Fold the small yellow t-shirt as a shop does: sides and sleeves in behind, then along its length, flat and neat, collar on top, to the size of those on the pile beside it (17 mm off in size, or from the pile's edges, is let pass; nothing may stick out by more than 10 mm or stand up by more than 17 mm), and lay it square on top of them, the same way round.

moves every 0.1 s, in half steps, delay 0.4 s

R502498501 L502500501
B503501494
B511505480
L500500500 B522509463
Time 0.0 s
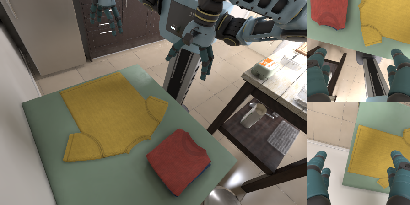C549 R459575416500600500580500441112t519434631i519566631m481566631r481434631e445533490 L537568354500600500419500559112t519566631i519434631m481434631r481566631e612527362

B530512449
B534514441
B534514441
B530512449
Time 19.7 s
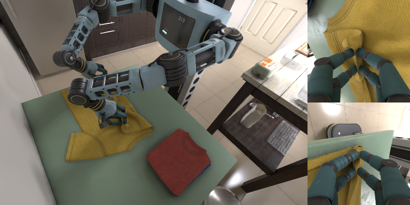C549 R452639408555571544556430544000t519492630i519508632m481504631r481488630e446572451 L484639341556582510419557485000t519503630i519487630m481492632r481507631e525571349

R495488496496500505500t500497500i500506500m500506500r500495501 L498490499499500504500t500504500i500495500m500495500r500505500
R494486495492500509500i500501500r500499500 L495488496498502509500t500499500i500499500
R491484492488500514500 L493484496498502514500
R489482491485500517500r500501500 L491482495498502517500
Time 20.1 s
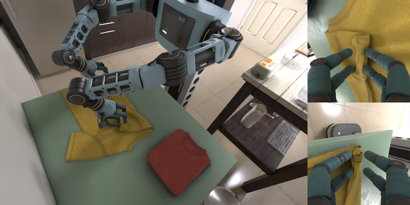C549 R451637407555571544556430544036t519473631i519525631m481526631r481474631e446572451 L483637340556582510419557485036t519527631i519474631m481475631r481526631e524570350

R488480489484500521500 L488480495498502520500
R486478488483500522500 L486478495497502521500
R485478487483500522500 L486476495496502523500
R485478487482500524500 L486476495496502523500
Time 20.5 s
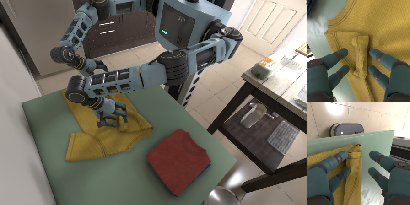C549 R450635406550577539560436548037t519474631i519527631m481527631r481473631e445568454 L481635339551586509416552485037t519526631i519473631m481474631r481526631e526567347

R485478487482500524500 L484476494496502523500
R486478488482500524500 L484476494499504523500
R485478490482500521500 L487478494497504521500
R485480490483500520500e497470516 L488480495498502520500
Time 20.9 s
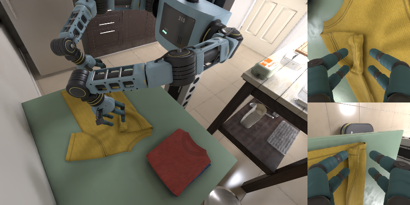C549 R447632403541585532567448553037t519474631i519527631m481527631r481474631e442563458 L478632338541591506410541485037t519526631i519473631m481474631r481526631e531562342

R488482489485500517500e498478514 L488482495498502517500
R491486492488500516500e499480510 L490484496498502514500
R494490495 L493490499499502510500
R498494499496500505500
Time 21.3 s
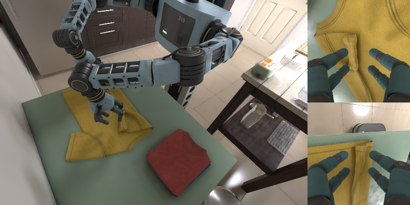C549 R443628401527594521573465559037t519474631i519527631m481527631r481474631e441558462 L475628337528596504405528486037t519526631i519473631m481474631r481526631e535558338

L502498501500500503500
hold
hold
hold
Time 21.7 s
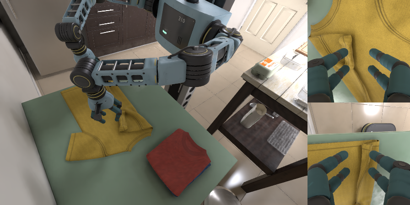C549 R442627399521596517575473560037t519474631i519527631m481527631r481474631e441555464 L473627336521598503403522487037t519526631i519473631m481474631r481526631e537557337

hold
hold
L501500498
hold
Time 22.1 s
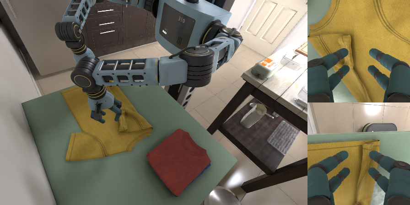C549 R442627399521596516575474560037t519474631i519527631m481527631r481474631e441555464 L473627336521598503403521487037t519526631i519473631m481474631r481526631e537557336

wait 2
R515504508491500513500 L517502507497498513500
R525508514482500524500 L532506515496496526500e564474458
R535508518476500530500 L542508519495496533500e585474449
R539508519475500531500 L545508521497496534500
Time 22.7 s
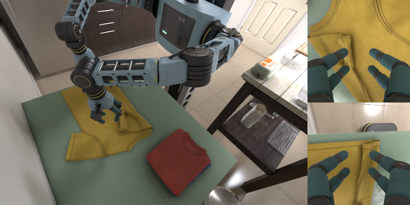C549 R442627399521597516575474560037t519474631i519527631m481527631r481474631e441555464 L473627336520598503403521487037t519526631i519473631m481474631r481526631e537557336

R536510516476500530500 L541510520495496533500
R532512515479500527500 L538510517496496531500
R531514514479500524500 L534512516496496529500
R528514514480500523500 L532512515497498527500
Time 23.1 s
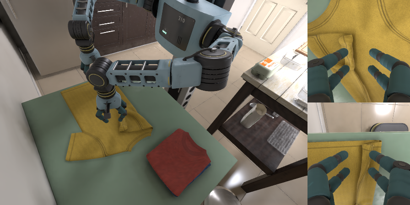C549 R446628401505600505578493562037t519474631i519527631m481527631r481474631e440552472 L478628338504600500401504485036t519526631i519473631m481474631r481526631e549553329

R523514513483500520500 L526514512497498524500
R520514510487500518500 L522514511497498521500
R515514508488500516500 L516514509497498519500
R512516505488500514500 L513516506498498514500
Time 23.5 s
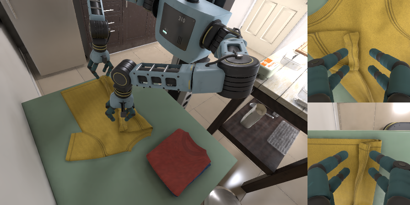C549 R451631403490599492577513562037t519474631i519527631m481527631r481474631e440550478 L484630341486599497403486483036t519526631i519473631m481474631r481526631e562552324

R507518504491500511500 L507518504499500513500
R505520504492500509500 L505518504498500511500
R502520501493500508500 L503520503498500511500
R502520501493500508500 L502520501498500509500
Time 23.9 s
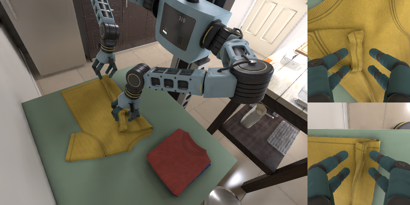C549 R453633404480597484576526560037t519474631i519527631m481527631r481474631e439550479 L486633342475597495405474482036t519526631i519473631m481474631r481526631e569554322

R500516500 L500516500499500507500
R500512500496500505500 L499512502
R500508500 L499506502
L499502502499500502500
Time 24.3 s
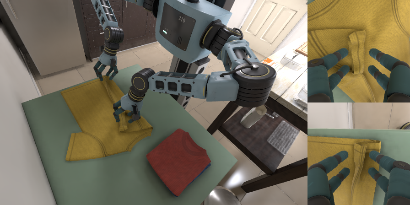C549 R453637404475595480574532559037t519474631i519527631m481527631r481474631e439552479 L487637343469595494407468482036t519526631i519473631m481474631r481526631e571556322

hold
L502500501
hold
hold
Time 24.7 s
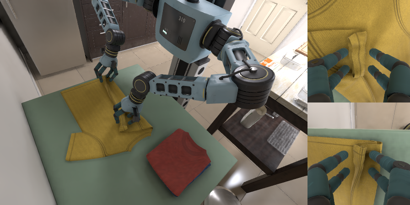C549 R453639404473594478573534558037t519474631i519527631m481527631r481474631e439553478 L486638343467594494408466482036t519526631i519473631m481474631r481526631e571557322

R497498500 L499500502
R496498499 L496502499502500501500
R493496496 L491502498
R491498495 L489500498
R490498494 L486500498
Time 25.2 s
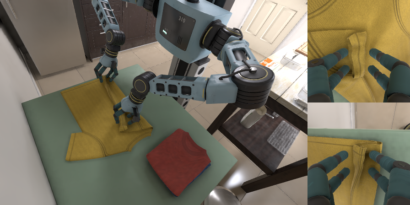C549 R453639404473594478573535558037t519474631i519527631m481527631r481474631e439553478 L486638342467594493408466482036t519526631i519473631m481474631r481526631e571557322

R488498492 L486498498
R485498490e502494489 L483498498
R486498488 L483498498
R485498487 L480498498
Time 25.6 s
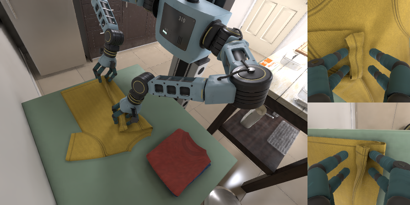C549 R451638403473594478573534558037t519474631i519527631m481527631r481474631e439553478 L484639342466594494408466482036t519526631i519473631m481474631r481526631e569557322

R485498487 L479498497
R482498487500500500500 L479496497
R482498487 L479496497
R484498488 L479496497e475494507
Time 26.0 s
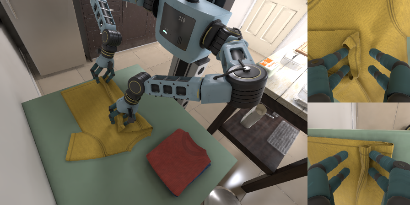C549 R448638401473594479573534558037t519474631i519527631m481527631r481474631e439552477 L480639341466594494408466482036t519526631i519473631m481474631r481526631e567558322

R484498488 L479498497e475496507
R484498488 L480496498
R482498487 L480496498
R485494487 L480492498500502500500
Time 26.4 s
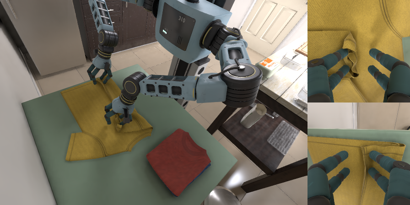C549 R445638398473594479574534559037t519474631i519527631m481527631r481474631e439553476 L476638341466594494408466482036t519526631i519473631m481474631r481526631e563557323

R485490487501500498500 L480490498500502497500
R485484487503500497500 L480484498501502496500
R482478487504500495500 L481478497500502494500
R484474488505500494500 L481472497501502493500
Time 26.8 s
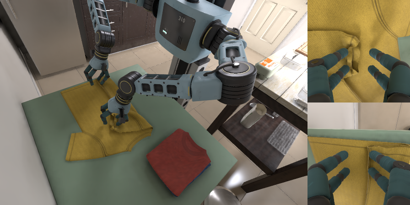C549 R442638396473594479574534559037t519474631i519527631m481527631r481474631e439553475 L473638340466594494408466482036t519526631i519473631m481474631r481526631e560557324

R484468488507498492500 L482466500501504490500
R483466485508500491500 L482464500502504489500
R485466487508500491500 L482464500502504489500
R489476491 L487474499
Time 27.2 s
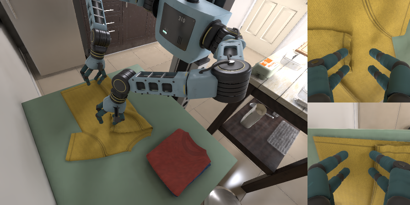C549 R439634393476595481575530560037t519474631i519527631m481527631r481474631e440552473 L469634339470595495406470484036t519526631i519473631m481474631r481526631e557556325

hold
hold
hold
R502498501
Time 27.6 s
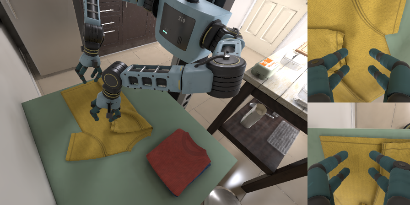C549 R437629391481597485576524561037t519474631i519527631m481527631r481474631e440551472 L466629339476597497404476485036t519526631i519473631m481474631r481526631e552554327

hold
B503500500
B512500500
B525500500
B536500500
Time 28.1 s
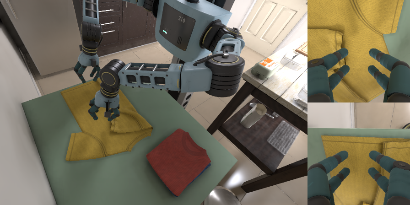C549 R437629391481597485576524561037t519474631i519527631m481527631r481474631e440551472 L466629339476597497404476485036t519526631i519473631m481474631r481526631e552554327

B541500500
B541500500
B536500500
B526500500
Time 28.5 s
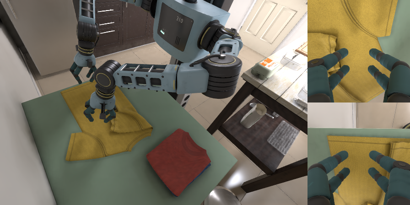C549 R430629386481597485576524561037t519474631i519527631m481527631r481474631e433551465 L459628333476597497404475485036t519526631i519473631m481474631r481526631e544555322

B514500500
hold
L505496504
hold
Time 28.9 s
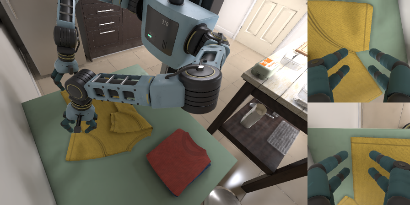C549 R416630375481597486576524561037t519474631i519527631m481527631r481474631e420550456 L446629323476597497404476485036t519526631i519473631m481474631r481526631e533554312

hold
hold
hold
hold
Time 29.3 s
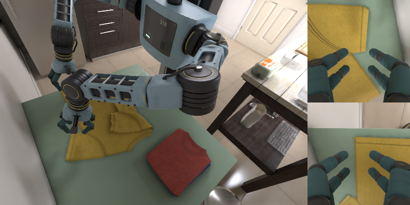C549 R417629375481597485576524561037t519474631i519527631m481527631r481474631e420550455 L446628323476597497404475485036t519526631i519473631m481474631r481526631e532554311

R503498503500500500500t500502500i500499500m500499500r500502500 L503498500500500500500t500499500i500501500m500501500
R499504504504500495500t500503499i500495499m500495499r500505499 L501504490501500493500t500497499i500504499m500504499r500496499
R495510503508500491500t500512497i500482495m500482495r500518495 L496512478502502489500t500489497i500517495m500517495r500483495
R492514503509500487500t500504499i500494499m500495499r500506499 L495516469502502483500t500497499i500506499m500506499r500495499
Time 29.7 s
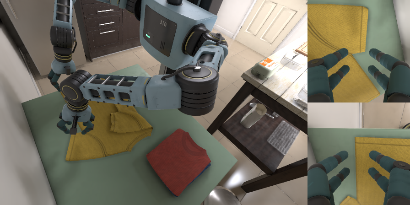C549 R416629375481597485576524561037t519474631i519527631m481527631r481474631e420551455 L445629323476597497404476485036t519526631i519473631m481474631r481526631e532554311

R495516503509500487500t500511497i500484495m500485495r500516494 L495516466502502483500t500488497i500518494m500518494r500482494
R495516503509500487500t500496501i500507502m500506502r500492502 L497516470500502484500t500503502i500494503m500494503r500506503
R495516506509500487500 L497514473499502486500t500504502i500493503
R495516506508500488500t500493502i500510503 L498516475501502487500
